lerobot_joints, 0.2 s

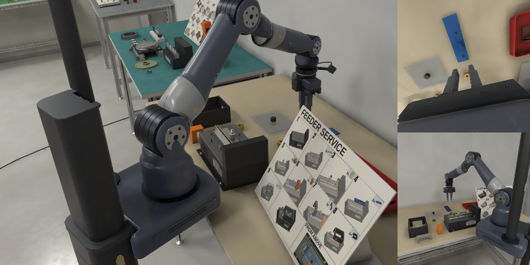R joints 2 56 58 0 66 21, 639 -22 979, -1 0 -100, -39 -92 0, 26. Torso joints 582. Base. Camera -449 -792 1629, 54 69 -48, 75 -66 -10
{"j1.pos": 2.2, "j2.pos": 55.7, "j3.pos": 58.2, "j4.pos": 0.2, "j5.pos": 66.4, "j6.pos": 20.7, "grip.pos": 23, "t1.pos": 581.7, "forward.pos": 0.0, "left.pos": 0.0, "turn_left.pos": 0.0}

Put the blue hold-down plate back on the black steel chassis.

{"j1.pos": 3.3, "j2.pos": 63.9, "j3.pos": 49.7, "j4.pos": 0.1, "j5.pos": 66.3, "j6.pos": 19.7, "grip.pos": 23, "t1.pos": 581.7, "forward.pos": 0.0, "left.pos": 0.1, "turn_left.pos": 0.0}
